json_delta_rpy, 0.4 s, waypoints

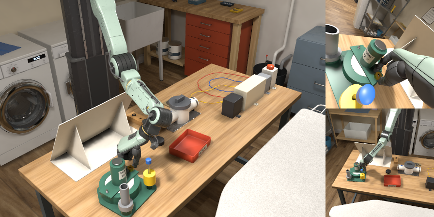R 606 -134 923, 1 0 -100, -60 -80 -1, 0, tips 4 44 149, 36 69 151, 8 54 84, -14 50 74. Base. Camera 1539 -531 1819, -73 43 -53, 51 86 -1

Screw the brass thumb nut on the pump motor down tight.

{"arm": {"position": {"x": -0.4, "y": 0.3, "z": -0.9}, "rotation": {"roll": -0.2, "pitch": 0.7, "yaw": 0.1}, "thumb": {"thumb_x": 10.7, "thumb_y": 2.2, "thumb_z": -1.4}, "index": {"index_x": -7.8, "index_y": -4.3, "index_z": -2.3}, "middle": {"middle_x": 0.0, "middle_y": -0.1, "middle_z": -0.7}, "ring": {"ring_x": 0.0, "ring_y": 0.0, "ring_z": 0.1}}, "base": {"forward": -0.5, "left": 0.0, "turn_left": 0.0}}
